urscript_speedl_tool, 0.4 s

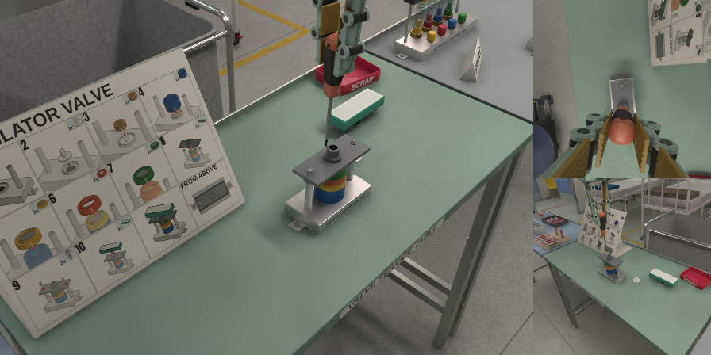R 103 415 758, 0 100 0, -53 0 85, 31. Camera 736, 0 66 75, 100 0 0

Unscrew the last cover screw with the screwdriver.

speedl(in_tool([-0.030, 0.011, 0.000, 0.00, 0.00, 1.55]), a=5)
rq_move(255)
